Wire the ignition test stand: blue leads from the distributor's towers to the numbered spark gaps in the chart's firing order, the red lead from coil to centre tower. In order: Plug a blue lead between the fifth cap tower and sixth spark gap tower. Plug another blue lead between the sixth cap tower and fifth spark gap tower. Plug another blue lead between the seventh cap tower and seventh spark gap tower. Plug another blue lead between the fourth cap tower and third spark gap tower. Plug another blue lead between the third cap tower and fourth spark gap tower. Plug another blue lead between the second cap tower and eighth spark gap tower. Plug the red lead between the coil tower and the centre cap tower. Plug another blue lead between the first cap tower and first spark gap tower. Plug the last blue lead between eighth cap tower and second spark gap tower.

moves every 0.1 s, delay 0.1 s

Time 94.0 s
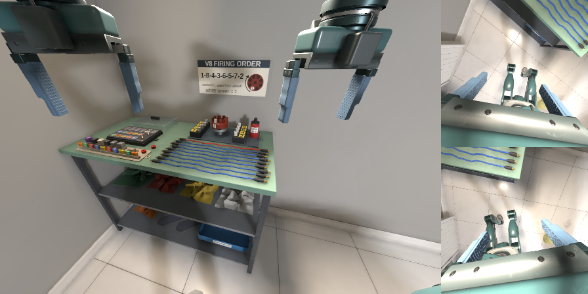C531 R544524316500600500599500514110e603490274 L450520312501600500599499514110e406483254 E492531

hold
B502501498
B508505494
B517511489
B525516483
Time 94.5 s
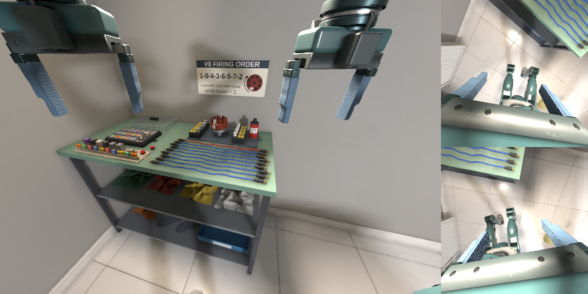C530 R544524317500600500599500514110e603490274 L450520312501600500599499514110e406483253 E492531

B533520477
B540524472
B546528468
B550531465
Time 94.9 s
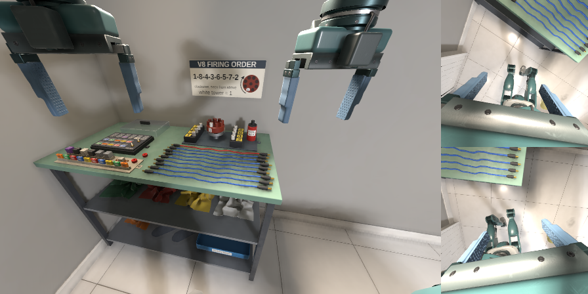C530 R544524316500600500599500514110e602490274 L450520312501600500599499514110e405483254 E492531

B554532463
B557533461
B558534460
B558535459
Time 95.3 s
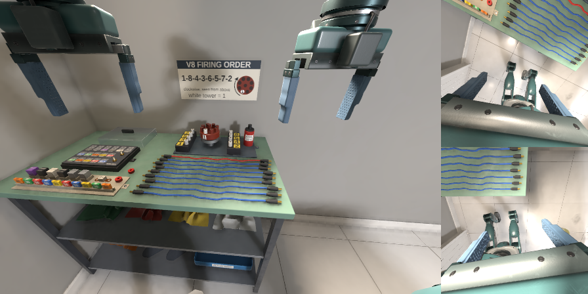C531 R544524316500600500599500514110e603490274 L450520312501600500599499514110e406483254 E492531

B557534460
B554532462
B550529466
B545527469
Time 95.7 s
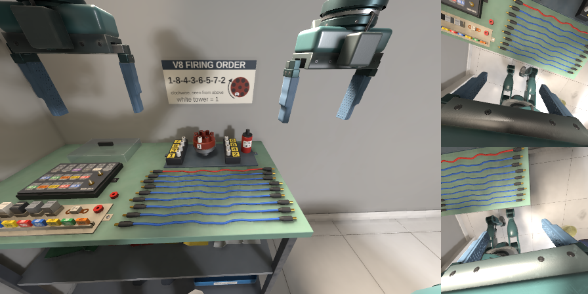C531 R544524316500600500599500514110e603490273 L450520312501600500599499514110e406483254 E492531

B539524473
B532520477
B525515482
B517510488
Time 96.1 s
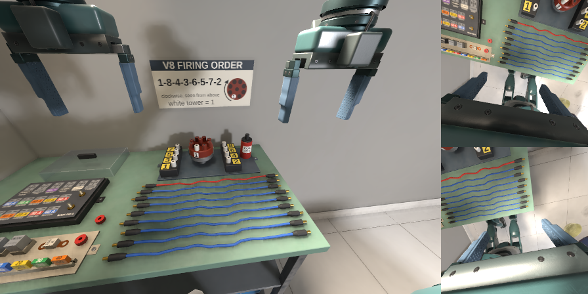C531 R544524316500600500599500514110e604490273 L450520312501600500599499514110e407483252 E492531

B508505494
hold
hold
hold
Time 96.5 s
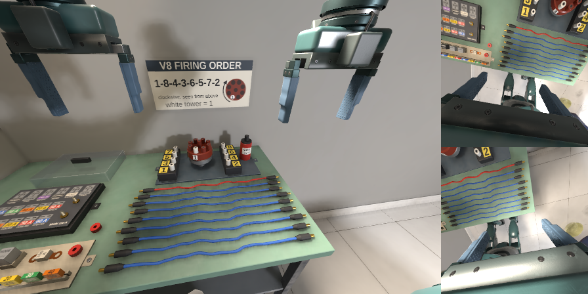C531 R544524316500600500599500514110e603490274 L450520312501600500599499514110e406483254 E492531

hold
hold
hold
E502503
E512518
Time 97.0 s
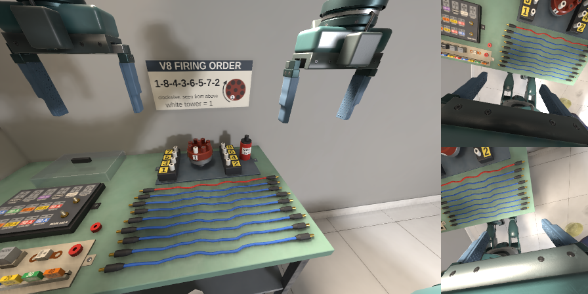C531 R544524316500600500599500514110e603490274 L450520312501600500599499514110e406483254 E492531

E525538
E533550
E528543
hold
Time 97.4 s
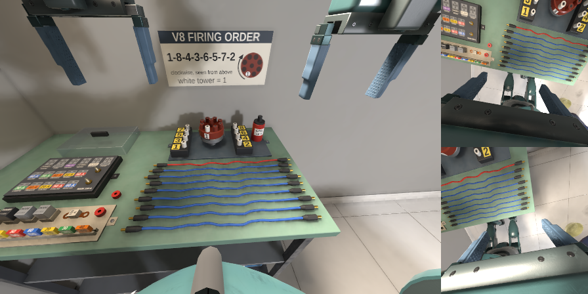C539 R553521313500600500600500504110e607487264 L459517317501600500600499504110e409480264 E498539

hold
hold
hold
hold
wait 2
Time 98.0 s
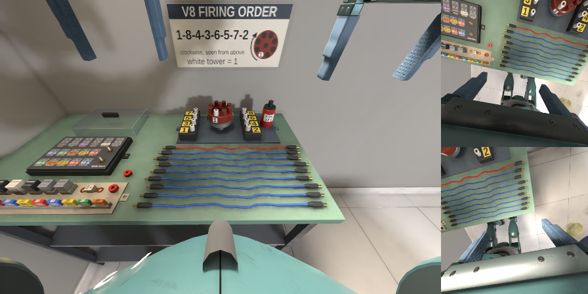C543 R556520311500600500600500500110e608486261 L462515320501600500600499500110e410479269 E500543

R500497500e500497500 L500497500e500497500
R500489500e500489500 L500489500e500489500
R500481500e500481500 L500481500e500482500
R500478500e500478500 L500478500e500478500
R500480500e500479500 L500480500e500479500
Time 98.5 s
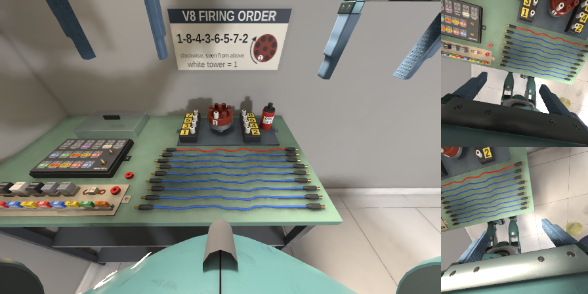C543 R556519311500600500600500500110e608484261 L462515320501600500600499500110e410477268 E500543

R500485500e501484500 L500485500e500484500
Re501492500 Le499492500
L500499500
hold
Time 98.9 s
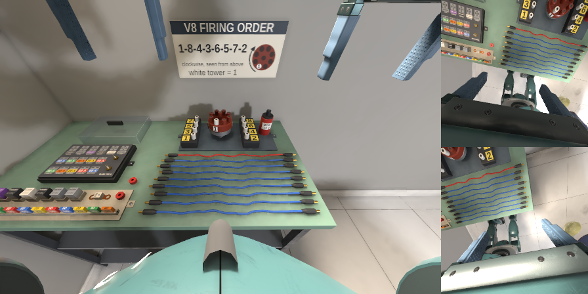C543 R556520311500600500600500500110e608486261 L462516320501600500600499500110e410479269 E500543

hold
hold
hold
L502501500500500499500
L506502501500500497500
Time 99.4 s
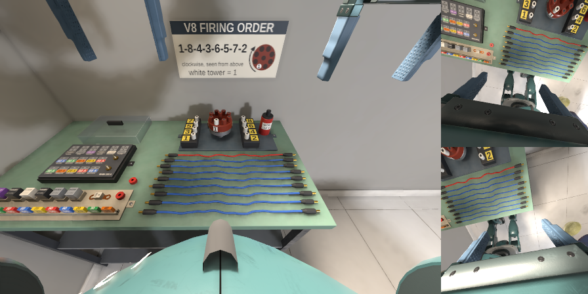C543 R556520311500600500600500500110e608486261 L462516320501600500600499500110e410479269 E500543

L510503502500500495500
L514504502500500493500e499501501
L518505502500500490500e499501500
L522505502501499488500e498503501
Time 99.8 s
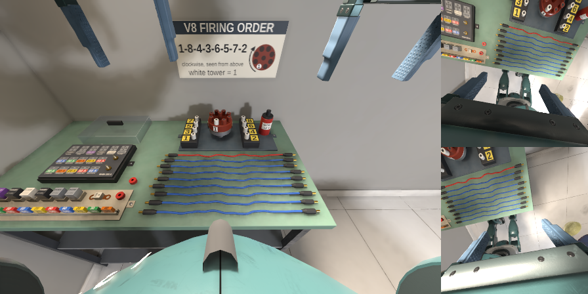C543 R556520311500600500600500500110e608486261 L467517320509600500600491500110e410479269 E500543

L525504503500499486500e497504503
L529503503499498484500e497504504
L532502503499497482500e496505505
L535500502499496481500e495505504
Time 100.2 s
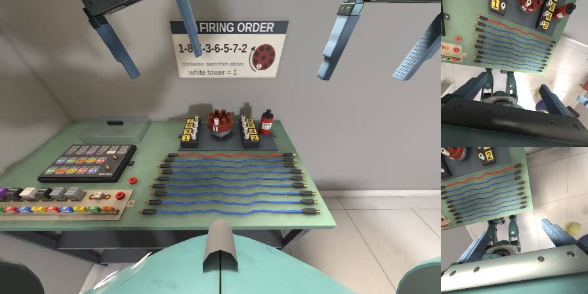C543 R556520311500600500600500500110e608486261 L477519322528596500596472502110e409480271 E500543

L536497503498495479500e495506504
L537494504497493477500e495507505
L537490505496491476500e494507505
L536486507495490474500e494507505
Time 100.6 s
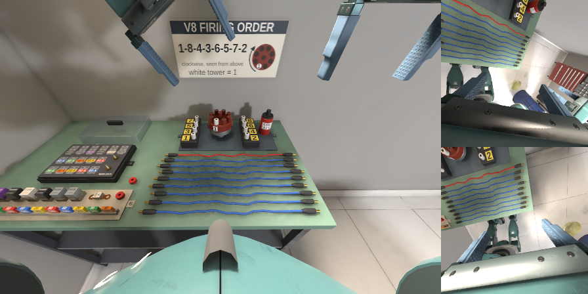C543 R556520311500600500600500500110e608486261 L495517323559581502580441512110e407483273 E500543

L534482509494488473500e494508505
L530480513493486473500e494509506
L526478516491484473500e494509506
L520477520489482473500e493509506
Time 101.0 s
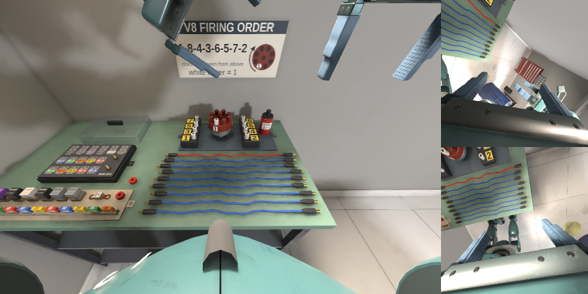C543 R556520311500600500600500500110e608486261 L509509328585552509547418531110e405486275 E500543

L513478525488481473500e493510506
L505480530487479474500e493510505
L497484534486476475500e493510505
L490489536485475476500e493510505
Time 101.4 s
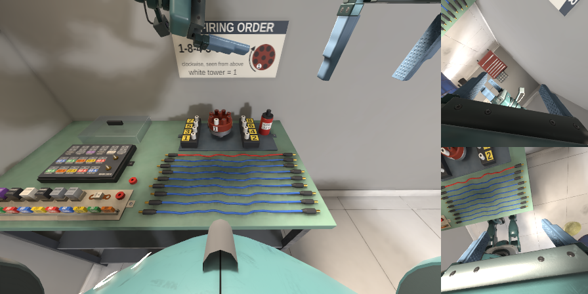C543 R556520311500600500600500500110e608486261 L513500340593520530500416555110e402490278 E500543

L483497538483474478500
L476505539482472480500
L471513537482472482500
L471521532482473484500
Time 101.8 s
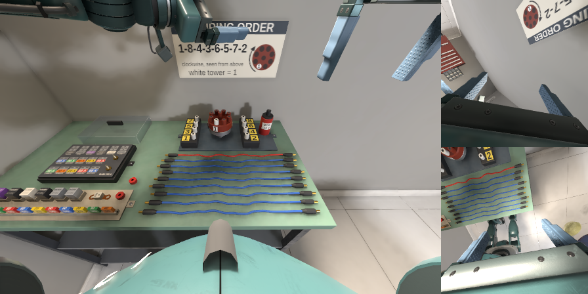C543 R556520311500600500600500500110e608486261 L506500354581504559457436564110e400494280 E500543

L476529526482473486500e503508510
L482536522481474488500e509508515
L486542522479474487500e515508520
L483549523476472484500
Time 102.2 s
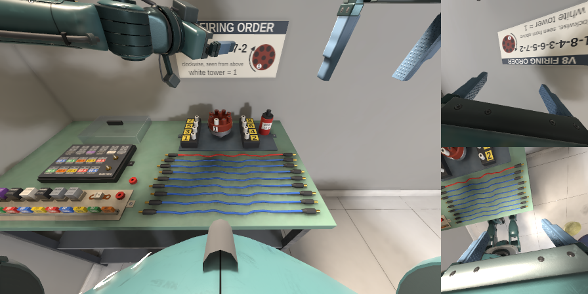C543 R556520311500600500600500500110e608486261 L495514367550512586419471551110e401498284 E500543

L476558524474467481500
L468565522473462479500
L463570515473459480500e524515522
L460571504475457482500e523514519
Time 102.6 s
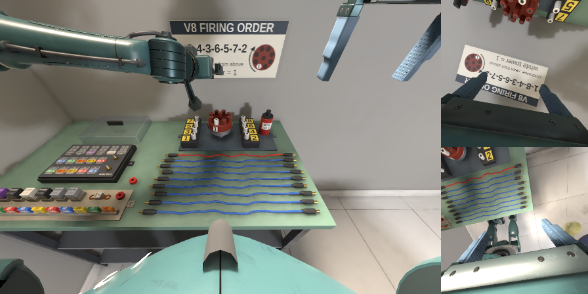C543 R556520311500600500600500500110e608486261 L484540376510539592401511506110e409504295 E500543

L460568493478456485500e522516518
L460563484480456489500e520518516
L462556478482457492500e518517514
L465548474485459495500e517516512
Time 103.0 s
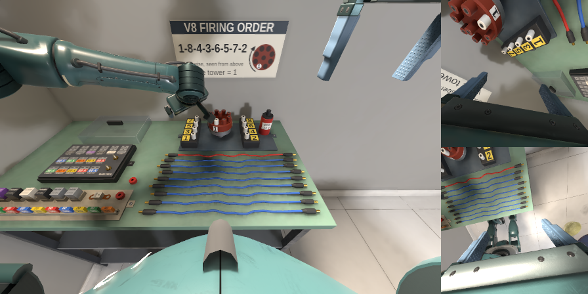C543 R556520311500600500600500500110e608486261 L466569372468568566423522440110e419511302 E500543

L470538473488463498500e514513509
L474530474490468500500e511512507
L479522477492472501500e508510505
L483517479493476502500e507508504
